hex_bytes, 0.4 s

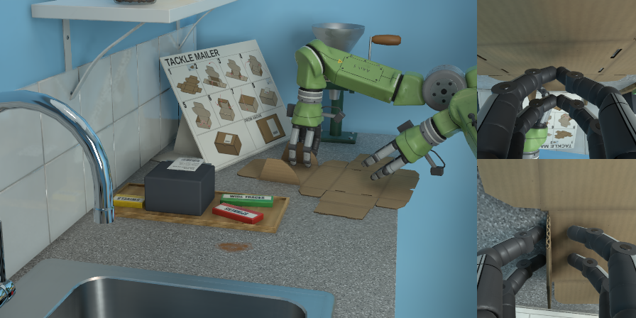R 168 515 1636, -6 100 1, -35 -1 -94, 23, tips 18 -20 147, 18 19 145, -18 20 147, -18 -20 147. L 312 488 1487, -68 64 37, -48 0 -88, 0, tips 18 5 147, 18 -6 147, -18 -5 147, -18 6 146. Base. Camera 532, 0 30 95, 100 -1 0

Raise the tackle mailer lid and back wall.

8008008008008008008C28008008008007F18008007F27F48008008008E77E988F81C7C2831FFF8008278128007C68128007CA80980082B80F800800800
